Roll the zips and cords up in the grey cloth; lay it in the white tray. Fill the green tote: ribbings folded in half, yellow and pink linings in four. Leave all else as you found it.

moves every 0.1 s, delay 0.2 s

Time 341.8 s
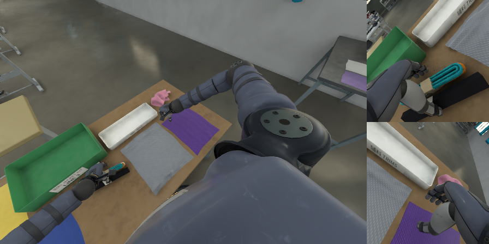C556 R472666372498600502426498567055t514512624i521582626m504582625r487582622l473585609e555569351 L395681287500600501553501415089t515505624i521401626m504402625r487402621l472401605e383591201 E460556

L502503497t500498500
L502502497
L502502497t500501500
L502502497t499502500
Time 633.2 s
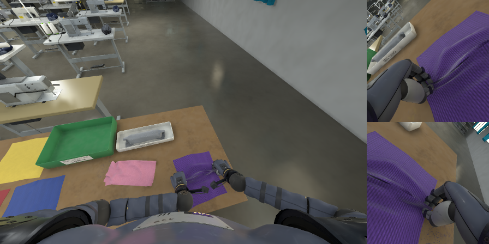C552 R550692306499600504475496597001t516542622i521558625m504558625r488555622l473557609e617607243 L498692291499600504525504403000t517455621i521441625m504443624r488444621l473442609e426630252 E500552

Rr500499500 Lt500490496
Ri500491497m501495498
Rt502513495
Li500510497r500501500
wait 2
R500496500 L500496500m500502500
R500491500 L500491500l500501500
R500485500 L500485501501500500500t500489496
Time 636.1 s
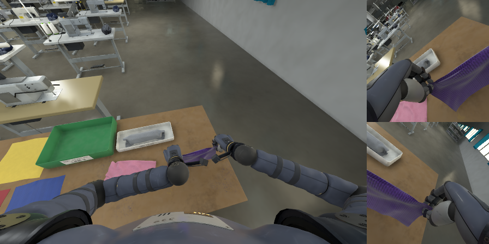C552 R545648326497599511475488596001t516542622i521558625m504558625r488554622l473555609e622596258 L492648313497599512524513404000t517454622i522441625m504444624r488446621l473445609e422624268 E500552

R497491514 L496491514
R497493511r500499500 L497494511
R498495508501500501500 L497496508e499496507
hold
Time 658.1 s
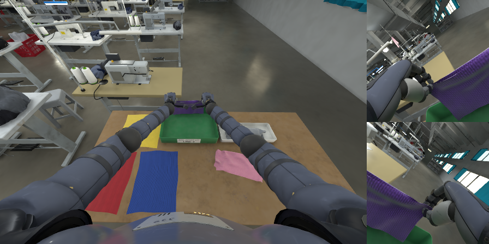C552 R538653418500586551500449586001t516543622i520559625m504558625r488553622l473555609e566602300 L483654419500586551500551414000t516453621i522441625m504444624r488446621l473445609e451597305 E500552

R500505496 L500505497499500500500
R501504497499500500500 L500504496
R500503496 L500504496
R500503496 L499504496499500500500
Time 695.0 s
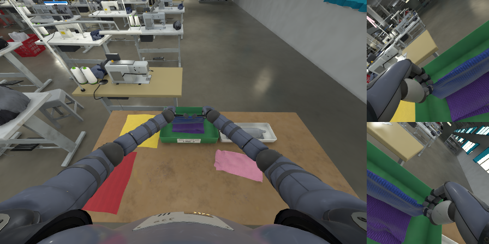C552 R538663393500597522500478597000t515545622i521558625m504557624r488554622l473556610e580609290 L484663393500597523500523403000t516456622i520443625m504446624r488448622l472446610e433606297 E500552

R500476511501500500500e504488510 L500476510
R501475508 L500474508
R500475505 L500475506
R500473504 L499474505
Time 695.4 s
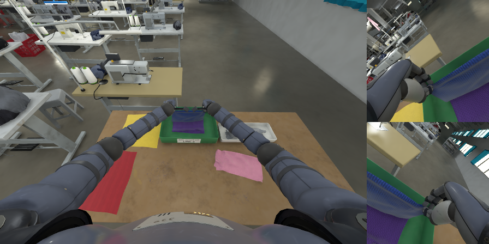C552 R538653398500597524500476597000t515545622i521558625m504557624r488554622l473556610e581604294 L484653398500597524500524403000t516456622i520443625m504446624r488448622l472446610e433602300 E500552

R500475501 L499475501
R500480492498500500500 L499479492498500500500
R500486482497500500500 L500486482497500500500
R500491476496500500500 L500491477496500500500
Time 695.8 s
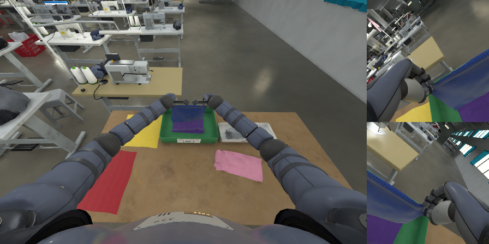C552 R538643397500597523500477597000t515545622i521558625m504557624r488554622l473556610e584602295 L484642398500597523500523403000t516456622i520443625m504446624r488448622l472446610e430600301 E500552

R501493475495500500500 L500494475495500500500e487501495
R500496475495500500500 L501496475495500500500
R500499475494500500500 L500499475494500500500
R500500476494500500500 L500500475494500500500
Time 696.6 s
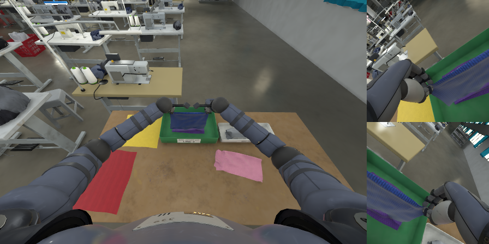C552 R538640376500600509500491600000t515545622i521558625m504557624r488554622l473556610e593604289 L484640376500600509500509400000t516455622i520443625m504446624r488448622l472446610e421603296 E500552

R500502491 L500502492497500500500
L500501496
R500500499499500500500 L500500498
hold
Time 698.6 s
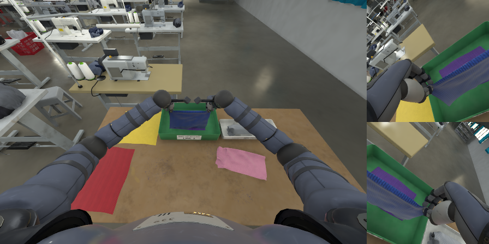C552 R538627372500600505500495600000t515545622i521558625m504557624r488554622l473556610e595599291 L484627373500600505500505400000t516455622i520443625m504446624r488448622l472446610e420599299 E500552

Re500513506 Le501513507
Re500513506 Le501512506
Re500512506 Le501511506
R500500500e500510505 Le501510505
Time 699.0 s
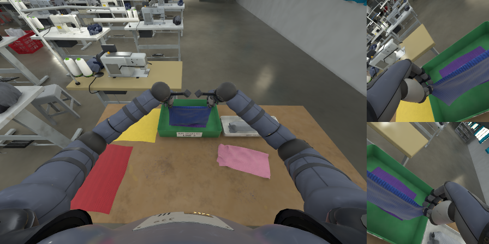C552 R538618372500600505500495600000t515545622i521558625m504557624r488554622l473556610e595596294 L484618373500600505500505400000t516455622i520443625m504446624r488448622l472446610e420595302 E500552

Re500509504 L500500500e501508504
R500500500e500507503 Le501506503
Re500505502 Le501505503
R500500500 L500500500
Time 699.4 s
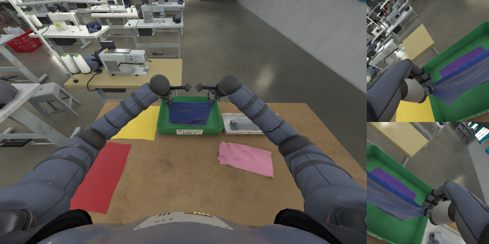C552 R538611372500600505500495600000t515545622i521558625m504557624r488554622l473556610e595593296 L484611373500600505500505400000t516455622i520443625m504446624r488448622l472446610e420593303 E500552

hold
hold
hold
hold
hold
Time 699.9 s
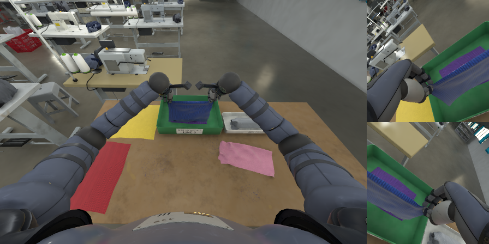C552 R538611373500600505500495600000t515545622i521558625m504557624r488554622l473556610e595593296 L484611373500600505500505400000t516455622i520443625m504446624r488448622l472446610e420592304 E500552

hold
R500502496 L500501496
R500504492 L500503492
R500507488 L500507488
R500510486 L500510486
R500514487 L500514488
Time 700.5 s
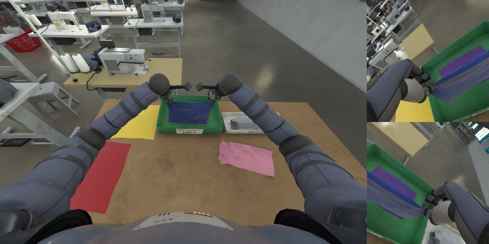C552 R538612370500600505500495600000t515545622i521558625m504557624r488554622l473556610e596594294 L484612371500600506500506400000t516455622i520443625m504446624r488448622l472446610e419594302 E500552

R501516491 L500516492
R500517498 L500517498
R500515505 L500515504
R500512511 L500513511
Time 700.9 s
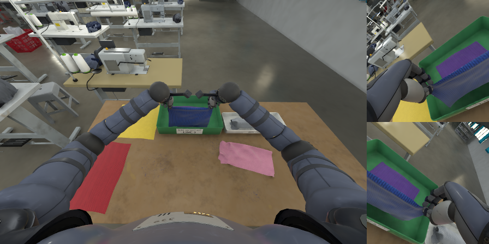C552 R538618366500600505500495600000t515545622i521558625m504557624r488554622l473556610e598598291 L484618367500600505500505400000t516455622i520443625m504446624r488448622l472446610e418598299 E500552

R500509516 L500510515
R500508517 L500508517
R500507517 L499507517
R500508517 L499507517
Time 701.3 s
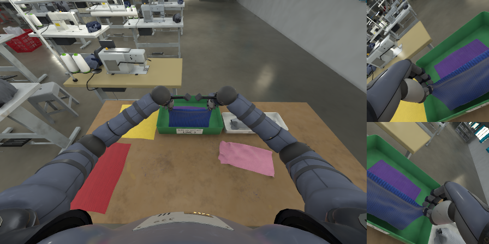C552 R538623372500600505500495600000t515545622i521558625m504557624r488554622l473556610e595598292 L484623373500600505500505400000t516455622i520443625m504446624r488448622l472446610e420598300 E500552

R500508517 L500508517
R500509516 L500509516
R500510515 L500510515
R500512514 L500512514
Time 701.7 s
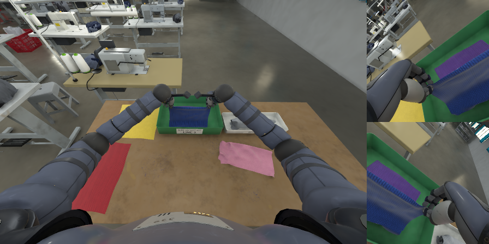C552 R538626378500600505500495600000t515545622i521558625m504557624r488554622l473556610e592598294 L484626379500600505500505400000t516455622i520443625m504446624r488448622l472446610e423597301 E500552

R499513513 L499513513
R500514513 L499514513
R500514512 L500514512
R500514512 L500514512
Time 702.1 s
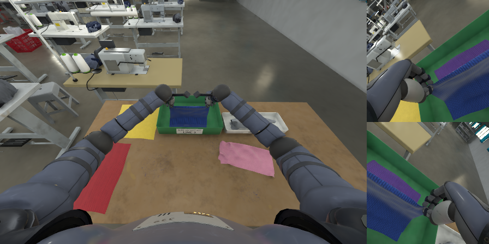C552 R538632384500600505500495600000t515545622i521558625m504557624r488554622l473556610e588598296 L484632385500600505500505400000t516455622i520443625m504446624r488448622l472446610e426597302 E500552

R500514512 L500514512
R500514513 L500514512
R500514513 L500514513
R500513512 L500514513
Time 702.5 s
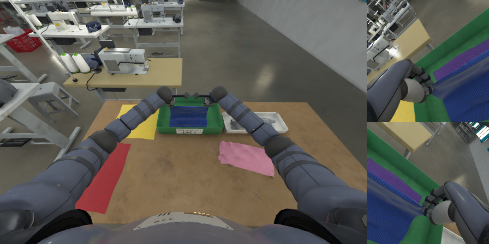C552 R538638390500600505500495600000t515545622i521558625m504557624r488554622l473556610e584599298 L484638390500600505500505400000t516455622i520443625m504446624r488448622l472446610e430597303 E500552

R500513512 L500514512
R500514513 L499513512
R500514513 L500513513
R500514512 L500513513
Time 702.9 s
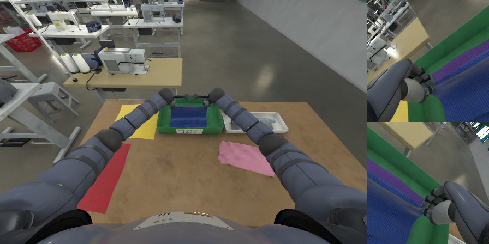C552 R538644395500600505500495600000t515545622i521558625m504557624r488554622l473556610e580598300 L484644396500600505500505400000t516455622i520443625m504446624r488448622l472446610e435597305 E500552

R500513513 L500513513
R500512513 L499513513
R500512514 L500512514
R500512513 L500511513
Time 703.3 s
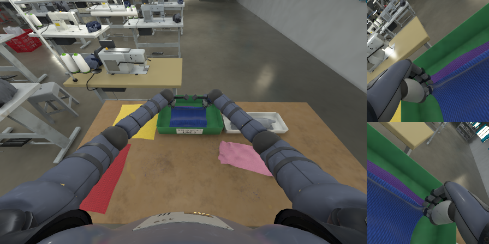C552 R538650401500600505500495600000t515545622i521558625m504557624r488554622l473556610e574597303 L484650402500600505500505400000t516455622i520443625m504446624r488448622l472446610e441594307 E500552

R500510513 L500511513
R500508510 L500509510
R500506507 L500506507
hold
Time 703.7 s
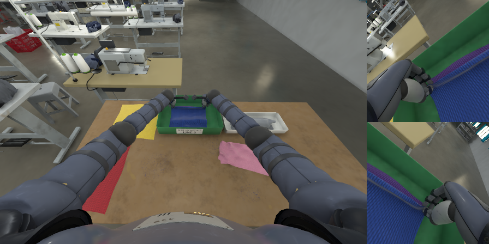C552 R538655406500600505500495600000t515545622i521558625m504557624r488554622l473556610e566594306 L484655407500600505500505400000t516455622i520443625m504446624r488448622l472446610e451590309 E500552

L500500501
hold
hold
R500497497 L500497497e489502501
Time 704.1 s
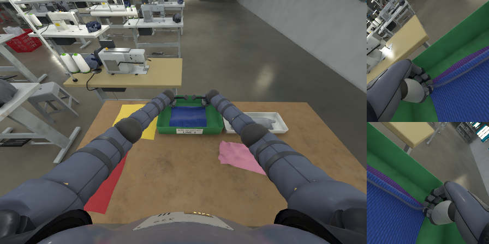C552 R538656408500600505500495600000t515545622i521558625m504557624r488554622l473556610e565593307 L484656409500600505500505400000t516455622i520443625m504446624r488448622l472446610e453588310 E500552

R500493494 L500493494e480506499
R500488490 L499489490
R500485487e521505493 L499485487
R500484486e522503493 L500484485
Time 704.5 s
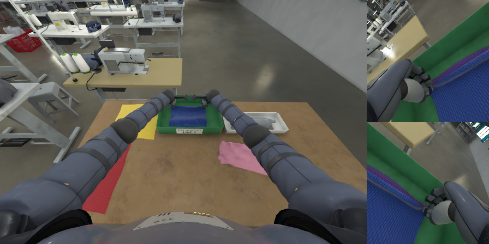C552 R538653405500600505500495600000t515545622i521558625m504557624r488554622l473556610e569595305 L484653406500600506500506400000t516455622i520443625m504446624r488448622l472446610e446590309 E500552

R501485486e519503493 L500484485
R501484486 L500485486
R500484487 L500484487
R500484486 L499484486
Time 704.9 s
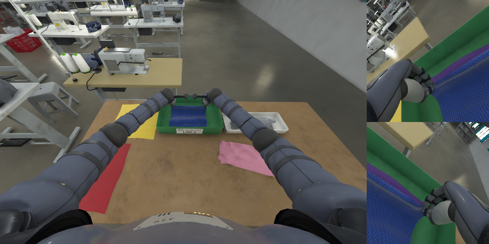C552 R538646400500600505500495600000t515545622i521558625m504557624r488554622l473556610e577597302 L484646400500600506500506400000t516455622i520443625m504446624r488448622l472446610e437593307 E500552

R500484486 L500484486
R500484486 L500484486
R500484486 L500484486
R501484486 L500484486
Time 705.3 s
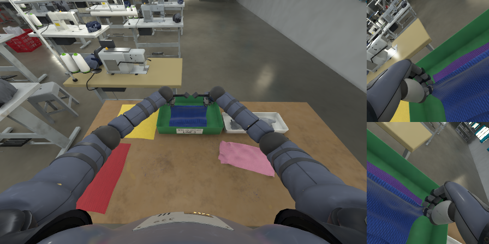C552 R538638393500600505500495600000t515545622i521558625m504557624r488554622l473556610e583597299 L484638394500600506500506400000t516455622i520443625m504446624r488448622l472446610e431594305 E500552

R500484486 L500484487
R500484487 L500484487
R500484487 L500484487
R500484487 L500484487
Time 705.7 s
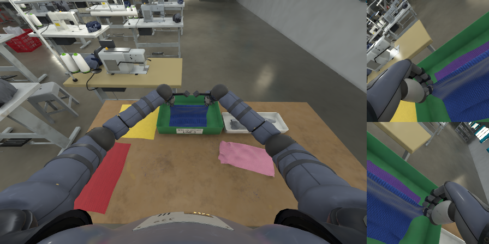C552 R538632388500600505500495600000t515545622i521558625m504557624r488554622l473556610e587597297 L484632389500600506500506400000t516455622i520443625m504446624r488448622l472446610e426595304 E500552

R500484487 L500484487
R500484489 L500485488
R500486490 L500486490e494495501
R500489492 L500489492
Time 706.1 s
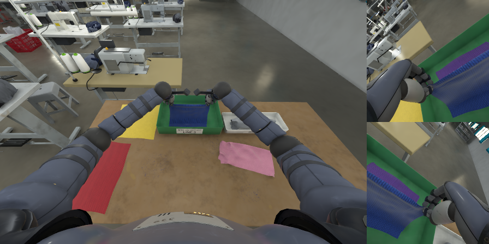C552 R538626383500600505500495600000t515545622i521558625m504557624r488554622l473556610e590597296 L484626383500600506500506400000t516455622i520443625m504446624r488448622l472446610e423594304 E500552

R500492494 L500492495
L500496497
hold
hold
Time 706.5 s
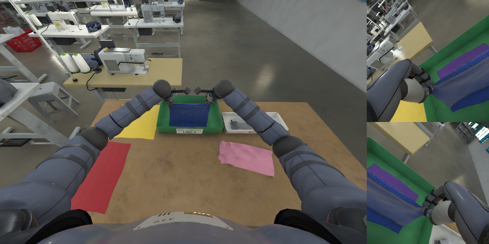C552 R538622380500600505500495600000t515545622i521558625m504557624r488554622l473556610e592596296 L484622381500600506500506400000t516455622i520443625m504446624r488448622l472446610e422593304 E500552

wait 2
L500499500
hold
R500499498 L500499499
R500499496 L500499497
R500500493 L500499495
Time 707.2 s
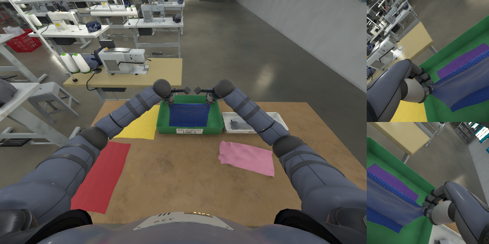C552 R538622380500600505500495600000t515545622i521558625m504557624r488554622l473556610e592596296 L484622380500600505500505400000t516455622i520443625m504446624r488448622l472446610e422593304 E500552

R500499491 L500499494
R501499491 L500499494
R501499491 L500499493
R500501492 L499501494
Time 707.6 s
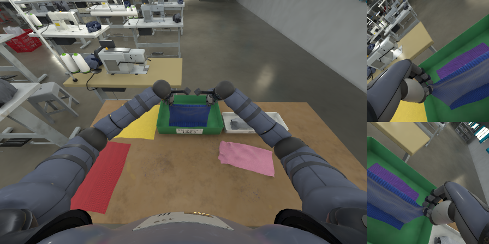C552 R538622377500600505500495600000t515545622i521558625m504557624r488554622l473556610e593597294 L484622378500600506500506400000t516455622i520443625m504446624r488448622l472446610e421594303 E500552

R500504494 L500504496
R500506496 L500506498
R500508498 L500507499
R500508500 L500507499
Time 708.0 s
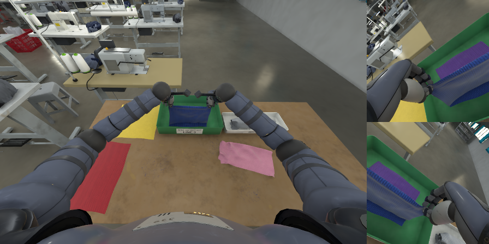C552 R538623374500600505500495600000t515545622i521558625m504557624r488554622l473556610e594598293 L484623376500600505500505400000t516455622i520443625m504446624r488448622l472446610e420595302 E500552

R500507500 L500506500
R500504500 L500504500
R500502500
hold
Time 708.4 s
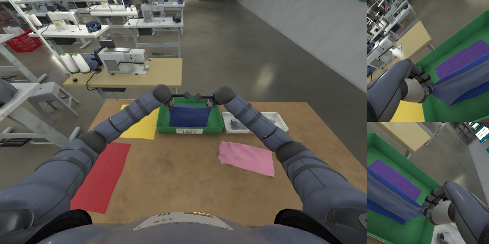C552 R538626374500600505500495600000t515545622i521558625m504557624r488554622l473556610e594599292 L484626376500600505500505400000t516455622i520443625m504446624r488448622l472446610e420596301 E500552

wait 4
R500502503 L499502503
R500506506499500500500e499497504 L499505506499500500500
R500509510 L500509510
R500511513499500500500 L500512513499500500500
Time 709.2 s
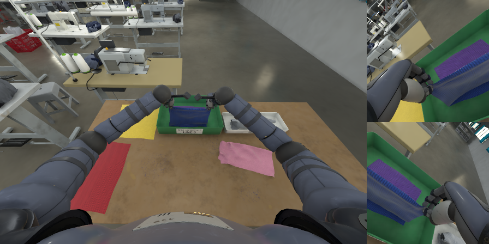C552 R538627375500600505500495600000t515545622i521558625m504557624r488554622l473556610e594599293 L484626377500600505500505400000t516455622i520443625m504446624r488448622l472446610e420596302 E500552

R500513513 L500513514499500500500
R500513513 L499512513
R500513513 L500512512
R500513512 L500513512
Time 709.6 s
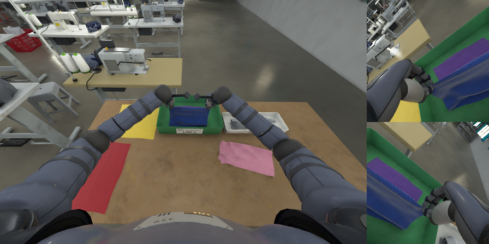C552 R538633381500600503500497600000t515545622i521558625m504557624r488554622l473556610e591599294 L484632383500600503500503400000t516455622i520443625m504446624r488448622l472446610e424596303 E500552

R500513512 L499514513
R500513513 L500513513
R500513513 L500513512
R500513512 L500513512
